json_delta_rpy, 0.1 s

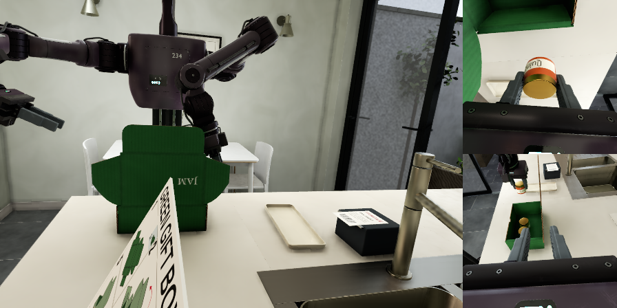R 577 -245 279, 0 91 -42, 100 0 0, 30. L 486 163 137, 6 36 -93, -98 18 0, 47. Base. Camera 1302 9 388, -95 21 -22, 20 98 7

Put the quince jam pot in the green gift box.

{"left": {"position": {"x": 1.8, "y": -22.2, "z": -1.5}, "rotation": {"roll": 0.2, "pitch": 0.1, "yaw": 2.6}, "grip": 0.34}}
